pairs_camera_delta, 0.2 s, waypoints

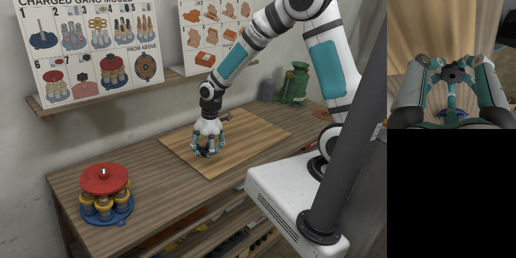R 46 80 1098, -6 85 52, -35 47 -81, 46, tips 0 -31 146, 29 -9 145, 18 23 146, -19 27 146, -30 -10 146. Base. Camera 723, 7 -85 -52

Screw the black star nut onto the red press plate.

position x=-46 y=-11 z=-46 rotation rx=+0.3 ry=-11.5 rz=-6.7 grip=-15 thumb thumb_x=+0 thumb_y=+11 thumb_z=-4 index index_x=-12 index_y=+3 index_z=-5 middle middle_x=-8 middle_y=-8 middle_z=-5 ring ring_x=+9 ring_y=-14 ring_z=-7 little little_x=+13 little_y=+4 little_z=-6 | base forward=+0 left=+0 turn_left=+0.0
